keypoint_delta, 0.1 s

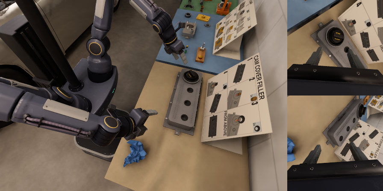R 22 562 257, 60 67 44, 47 -74 48, 78. L 198 549 608, 53 84 -12, 40 -38 -83, 68. Base. Camera 739, 0 83 56, 100 0 0

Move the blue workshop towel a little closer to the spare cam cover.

R501500500 L495500500504499503501500501 B500500500
